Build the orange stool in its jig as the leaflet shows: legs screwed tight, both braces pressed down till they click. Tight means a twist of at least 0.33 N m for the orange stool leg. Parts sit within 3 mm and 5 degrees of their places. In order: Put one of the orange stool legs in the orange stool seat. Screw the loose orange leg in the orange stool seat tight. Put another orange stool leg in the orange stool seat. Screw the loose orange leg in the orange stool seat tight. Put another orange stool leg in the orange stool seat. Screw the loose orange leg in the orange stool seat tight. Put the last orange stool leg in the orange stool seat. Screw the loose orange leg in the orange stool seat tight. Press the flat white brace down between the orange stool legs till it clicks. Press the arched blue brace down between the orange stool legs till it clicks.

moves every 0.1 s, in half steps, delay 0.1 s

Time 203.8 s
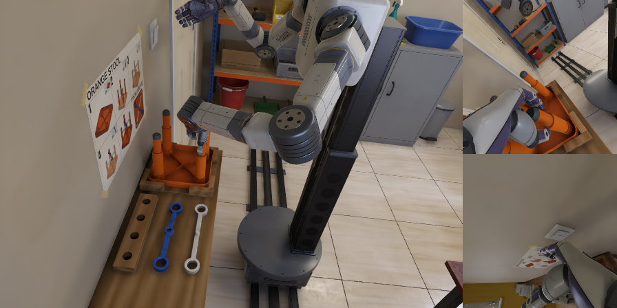C538 R476568536497486401410543497096t515488623i521606624m504606625r487607622l472604602e553621615 L492659463500600499504499400034t515478624i523429625m507429625r490459564l478460557e544587387

L502498501502418501500e543494479
L502498501502420501500l501500502e546518488
L501498503502420501500e551544498
L499498502499420502500e549562510
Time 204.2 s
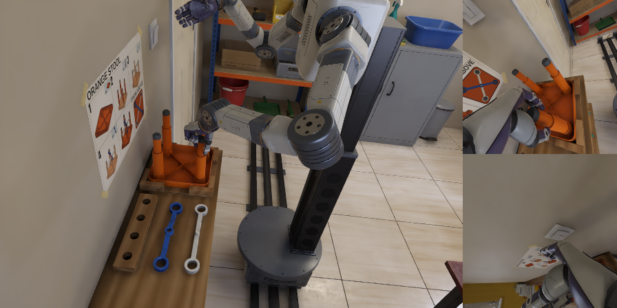C538 R476568536497486401410543497096t515488623i521606624m504606625r487607622l472604602e553621615 L492658463501600500559499419033t515477624i523429625m507429625r490459566l478460559e553585382

L500500500499416502500l500501501
L498500499499402502500i501500500
L498500499499390502500
L498498499497384501500
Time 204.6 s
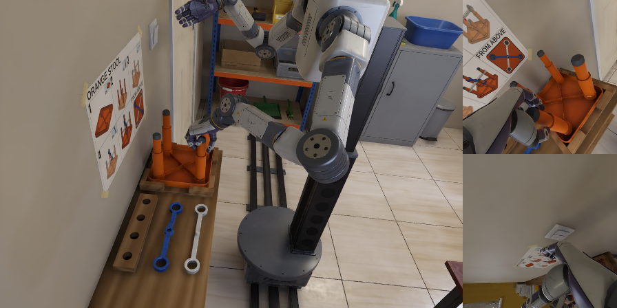C538 R476568536497486401410543497096t515488623i521606624m504606625r487607622l472604602e553621615 L492658463500600501596500471033t515477624i524429626m507429625r490460566l478461560e561598385

L500500500498380499500
L499500502498382499500
L501500503498392499500
L503500503496430499500
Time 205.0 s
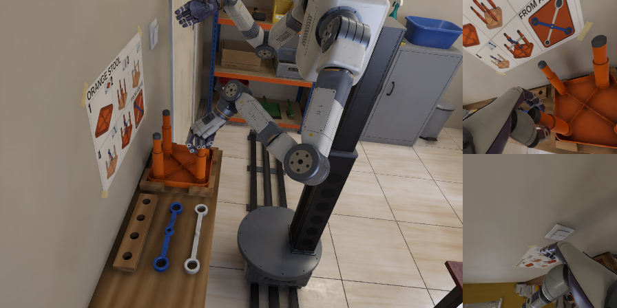C538 R476568536497486401410543497096t515488623i521606624m504606625r487607622l472604602e553621615 L492658462500600501591500542033t515477624i524429626m507429625r490460566l478461560e562621404

L502500501496470499500
hold
hold
hold
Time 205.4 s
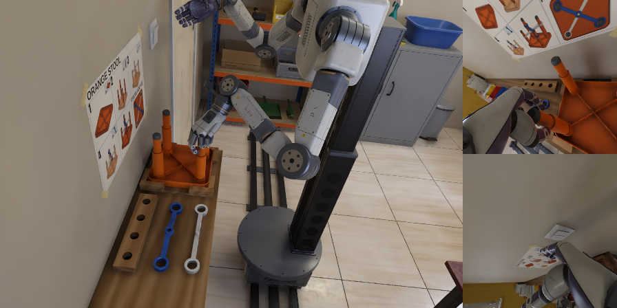C538 R476568536497486401410543497096t515488623i521606624m504606625r487607622l472604602e553621615 L492658463499600500573501569033t515477624i524429626m507429625r490460566l478461560e560628415

L501500503501502498500t500495500i500506500m500505500
hold
L500500500500504500500t500495500i500506500m500505500
Lt500496500i500504500m500505500
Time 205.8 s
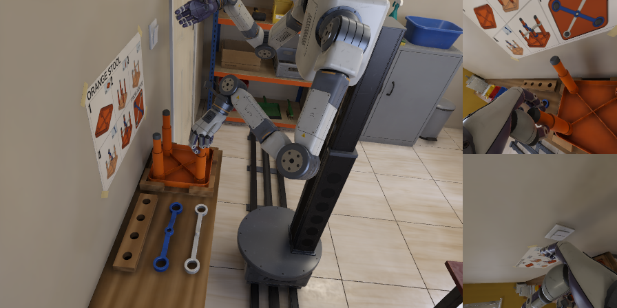C538 R476568536497486401410543497096t515488623i521606624m504606625r487607622l472604602e553621615 L492658463500600500573500568025t515473624i524434626m507433625r490460566l478461560e560628415

Lt500501500i500501500m500502500
L500500500500510500500t500490497i499505498m500504498r500500499l501499499
L498502499500548500500t501481494i498510497m499507497r500500497l501500497
L498502499500590500500t502478493i498511496m499508496l501500497e517430400
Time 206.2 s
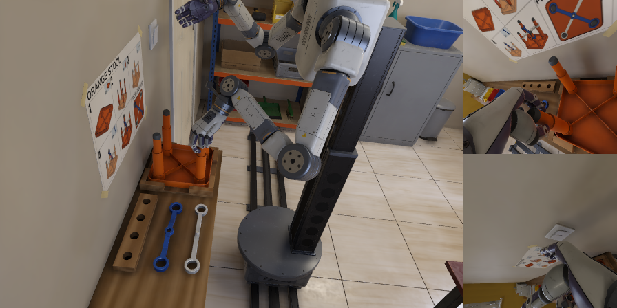C538 R476568536497486401410543497096t515488623i521606624m504606625r487607622l472604602e553621615 L492658463500600500578500563020t516472624i524436625m506436625r490460565l479461559e560627414

L501500498500612500500m500508497r500500497l501500497
L503500499503616499500t502479493i498511497r500500497l501500497
L500502500503618499500t501480493m500508497
L502502501503614499500r500500497l500500498
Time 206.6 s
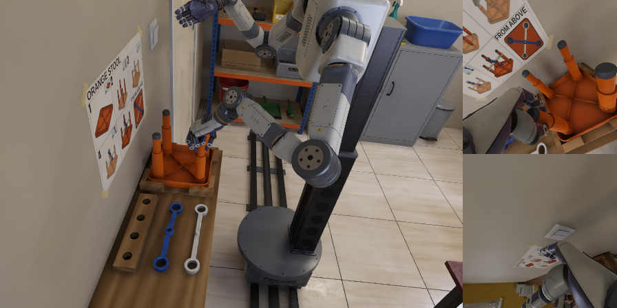C538 R476568536497486401410543497096t515488623i521606624m504606625r487607622l472604602e553621615 L492658463500600499600500500019t516470624i524436625m506437625r490460562l479461556e563610393

L502502501502602501500t500482494m500507497l500500498
L500502500502592501500i499510496m500507497r500499497l500499498e463420471
L500502500503584499500t500484495i499510497m500506497l500499498e451428483
L499502497503578499500t501484495i499509497r500499498e449442493
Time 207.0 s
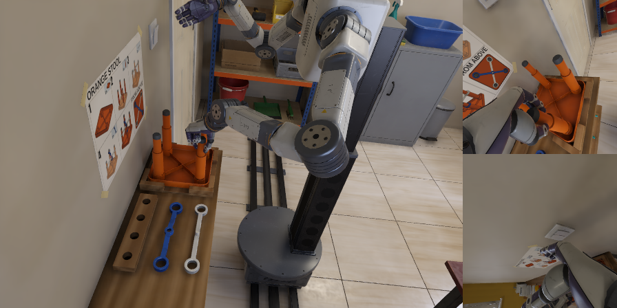C538 R476568536497486401410543497096t515488623i521606624m504606625r487607622l472604602e553621615 L492659463500600499568499427019t515470624i524436625m506436624r490459558l479460553e558592383

L498502499501574498500r500499498l500499499
L498502499500576500500
L500502500500588500500t500483495i498510497m500507498r499499499l500499499
L499502502503598499500t500482494r499498499
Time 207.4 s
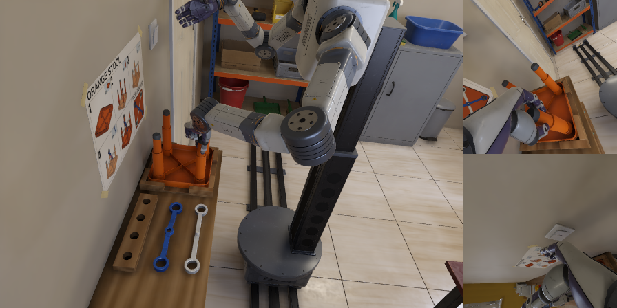C538 R476568536497486401410543497096t515488623i521606624m504606625r487607622l472604602e553621615 L492659463500600499520499402019t516470624i524436625m506436624r490458556l478459551e549585383

L499502502501608498500
L499502502501612498500
L501502503500618500500
L501502503498618499500e422512568
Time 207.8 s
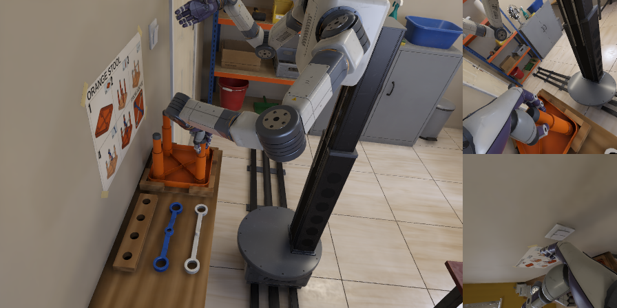C538 R476568536497486401410543497096t515488623i521606624m504606625r487607622l472604602e553621615 L492659463500600500446500416019t516470624i524436625m506436625r490457556l478459551e537590392

L501502503498616499500e422496568
L501502503498614499500
L499500502498582499500t500483495
hold
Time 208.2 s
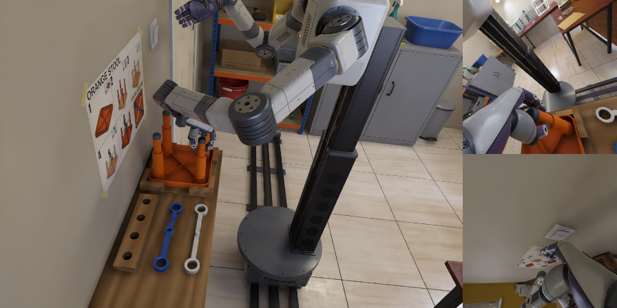C538 R476568536497486401410543497096t515488623i521606624m504606625r487607622l472604602e553621615 L492659463499600501402500479019t516470624i524436625m506436625r490457556l478459551e523591405

L500500500498508499500
hold
hold
L502502501498498499500t500490497i499506498m500504498
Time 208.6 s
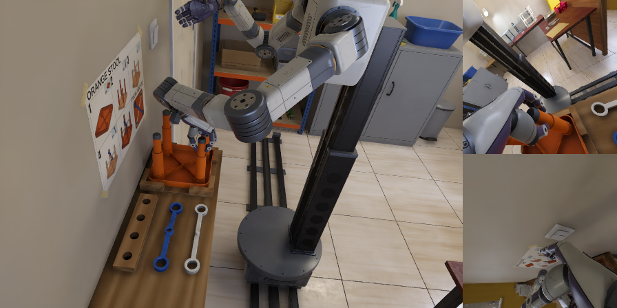C538 R476568536497486401410543497096t515488623i521606624m504606625r487607622l472604602e554621615 L492659463500600501401500487019t515471624i524436625m506436625r490457556l478459551e520591408

L502502501498488499500t500498500i500501500m500501500
L500500500500450500500t500502500i500498500m500498500e522498472
L500500500500410500500t500503500i500496500m500496500
L501502498500388500500t501505500i500494500m500494500r500501501l500501501
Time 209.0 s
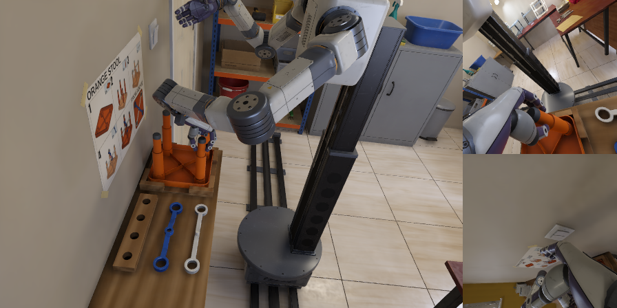C538 R476568536497486401410543497096t515488623i521606624m504606625r487607622l472604602e553621615 L492659463500600500404500473022t515472624i524435625m506435625r490457556l478459551e522591406

L501500498500382500500t501505500i500494500m500495500r500501502l501502503e574490430
L501500498501382503500i500496500r500502506l501502505
L500498500501384503500i500499500r500501504
L500498500502392501500r500501507
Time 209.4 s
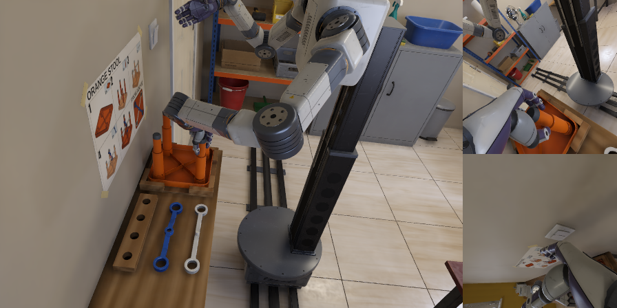C538 R476568536497486401410543497096t515488623i521606624m504606625r487607622l472604602e553621615 L492659463500600499463499407034t516478624i524428625m506429625r490459560l479461555e536589393

L501498498500400500500t499500500l500500502
L501500498499406502500r500501503
L502500501501416503500r500500502l500500502
L503500503501420503500e543508485
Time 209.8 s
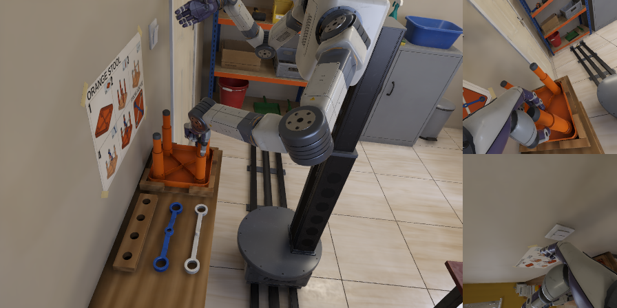C538 R476568536497486401410543497096t515488623i521606624m504606625r487607622l472604602e553621615 L492659463501600499532499405034t515478624i524429625m506429625r490460565l478461557e548585384

L501500503502422501500r500500501l501500502e547538497
L501500503502418501500e554562508
L500500500499416502500
L499500497497406501500e536580531
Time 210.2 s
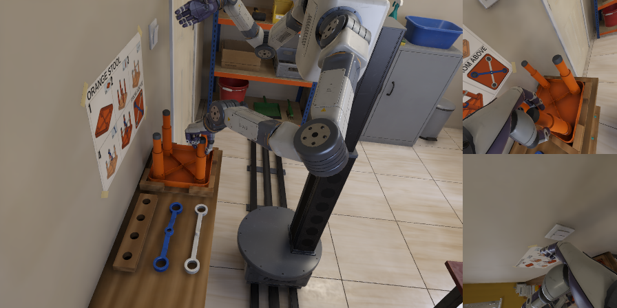C538 R476568536497486401410543497096t515488623i521606624m504606625r487607622l472604602e553621615 L492659463501600501578499437034t515478624i524429625m506429625r490460566l479461559e558591383

L496498499497392501500
L498500499499382502500
L500498500497382501500
L502500501498382499500
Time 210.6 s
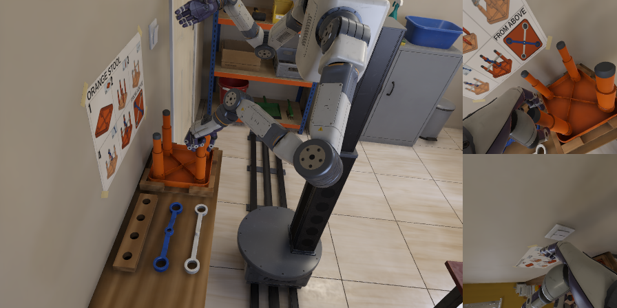C538 R476568536497486401410543497096t515488623i521606624m504606625r487607622l472604602e553621615 L492659463500600501600500508034t515478624i524429625m506429625r490460566l479461559e563609392

L502500501496386499500e475594624
L501500503496418499500
L501500503496464499500
hold
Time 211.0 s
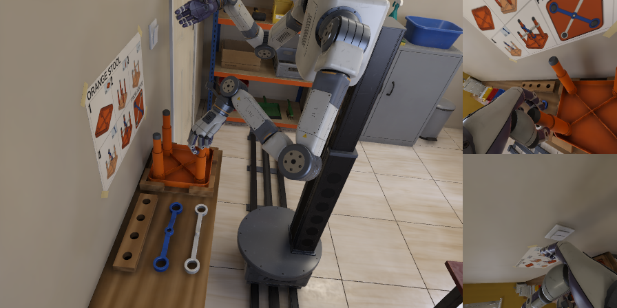C538 R476568536497486401410543497096t515488623i521606624m504606625r487607622l472604602e553621615 L492659463500600501574500568034t515478624i524429625m506429625r490460566l479461559e560627414

hold
hold
Lt500496500i500505500m500504500
L499500502500502500500
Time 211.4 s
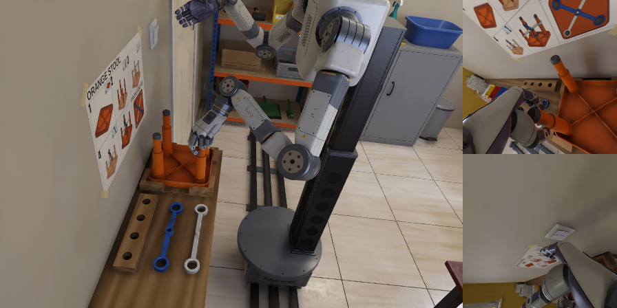C538 R476568536497486401410543497096t515488623i521606624m504606625r487607622l472604602e553621615 L492659463500600500573500568033t515478624i524429625m506429625r490460566l479461559e560628415

Lt500496500i500505500
L500500500500502500500t500497500i500505500m500504500
L500500500500502500500t500497500
L500500500500510500500t500497500m500504500
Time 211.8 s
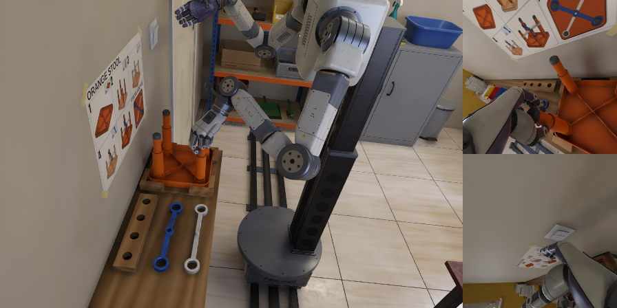C538 R476568536497486401410543497096t515488623i521606624m504606625r487607622l472604602e553621615 L492659463500600500574500567023t515473624i524435625m506434625r490460566l479461559e560628415

L500500500500548500500t501496499i499503499m500501499
L500502500500590500500t502484495i498509497m500506497r500500497l500500498e518428398
L501502498500612500500t502474490i498514495m499511495
L501500498503616499500r500500497l501500497
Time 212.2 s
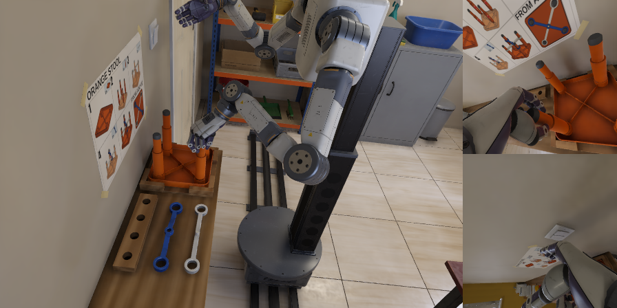C538 R476568536497486401410543497096t515488623i521606624m504606625r487607622l472604602e553621615 L492659463500600499595500531019t516471624i524437625m506436624r490460565l479461558e562621405

L501500498503618499500r500500497
L500500500503614499500t501477492m500511496r500500497l501499498
L500500500502604501500t500478493i497513496m500510497r500500497l500500498
L500500500502592501500t500480493i497512496m500509497r500500497l500500498e463422471
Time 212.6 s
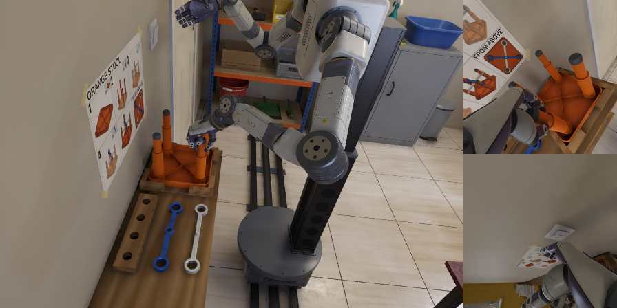C538 R476568536497486401410543497096t515488623i521606624m504606625r487607622l472604602e553621615 L492659463501600499588499452018t516470623i525437625m505437624r490460561l479460555e562600386

L498500499503584499500t500482494i498510497m500508497l500500498e451428481
L499502497503578499500t500484495m501507497r500499497l500499498e449444493
L497502497502574501500t500485496i499509498m501506498l500499498
L498502499500578500500r500499498
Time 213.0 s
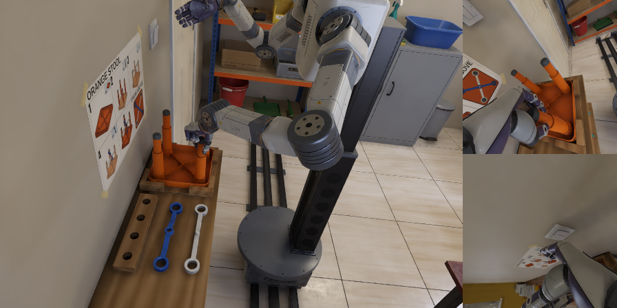C538 R476568536497486401410543497096t515488623i521606624m504606625r487607622l472604602e553621615 L492659463500600499546500411019t516471624i524437625m506437624r490459558l478460553e553586382

L498502499501588498500t499486496r500499498l500499499
L499502502501596498500t499487496i498508497m500505498
L499502502501606498500r500499499l500499499
L499502502501614498500t499488497r499498499
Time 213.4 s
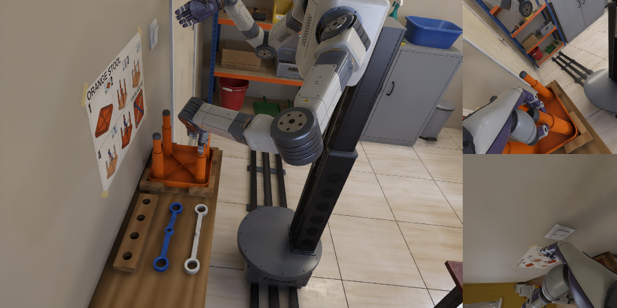C538 R476568536497486401410543497096t515488623i521606624m504606625r487607622l472604602e553621615 L492659463499600500485500401019t515471624i524437625m506436624r490458556l478459551e544588387

L499502502501616498500t499485496m500506498e421518566
L499502502498618499500t499483495i499509498m500507498
L499502502498618499500t500482495e421498570
L499502502498614499500
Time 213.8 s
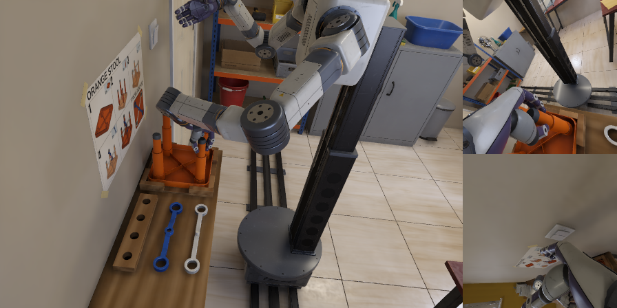C538 R476568536497486401410543497096t515488623i521606624m504606625r487607622l472604602e553621615 L492659463499600501417500444019t515471624i524437625m507437624r489457556l478458551e530592399

L499500502498580499500t500483495m499506498
L499500502498536499500t499485495i498508497
Lt499486496i498507497m500505498
L501500503498502499500t499487496
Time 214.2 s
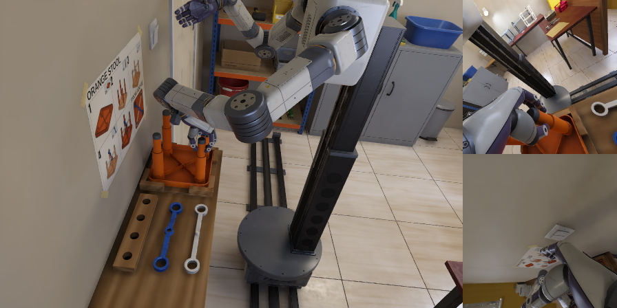C538 R476568536497486401410543497096t515488623i521606624m504606625r487607622l472604602e553621615 L492659463500600501401500486019t515471624i524437626m506437625r489457556l478458551e521591408

hold
L499500502498498499500t499492498i499504499m500503499
L499500502500496500500t500498500i500501500m500501500
L500500500500478500500t500502500i500498500m500498500
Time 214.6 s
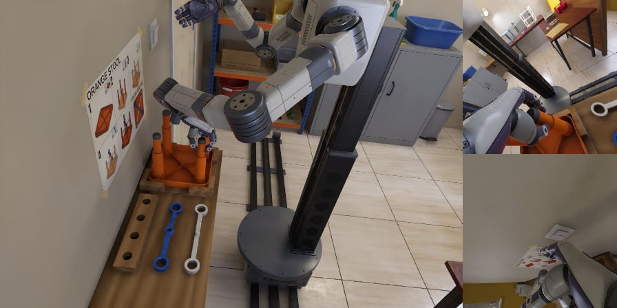C538 R476568536497486401410543497096t515488623i521606624m504606625r487607622l472604602e553621615 L492659463500600500401500486020t515472624i524437625m506436625r489457556l478458551e520591408

L500502500500438500500t500504500i500496500m500496500e529498465
L500502500500402500500t500505500i500493500m499494500r500501501l500501501
L501500498500386500500t500505500i500493500m500494500r500501502
L501498498500382500500t500502500i500496500r500502506l501502505
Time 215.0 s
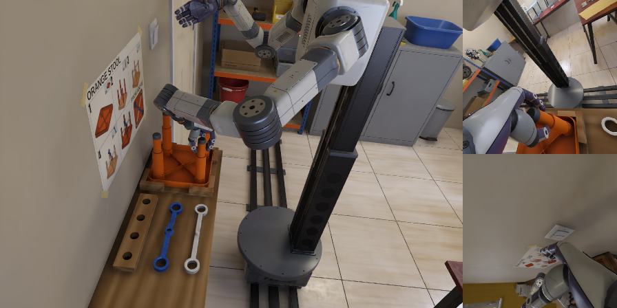C538 R476568536497486401410543497096t515488623i521606624m504606625r487607622l472604602e553621615 L492660463500600500419500441030t515476624i524431625m506431625r490457556l478459551e525591402

L501500498499382502500r500501504l501501504e578478432
L501500498499386502500r500501507l501502504
L501498498502394501500l501501504
L501500498502400501500r500501504l501500504
